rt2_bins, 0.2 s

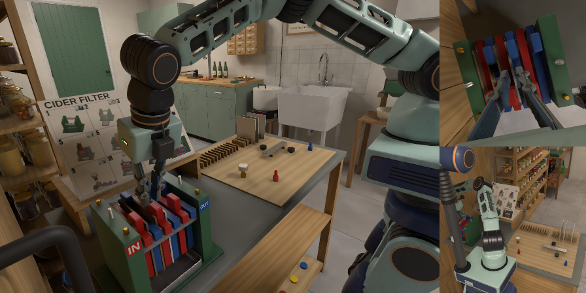R 410 523 207, 30 -1 -95, -2 -100 0, 14. Base. Camera -2 723 486, 65 -66 -38, -72 -69 -4

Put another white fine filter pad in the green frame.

0 132 119 150 128 128 128 229 128 128 128
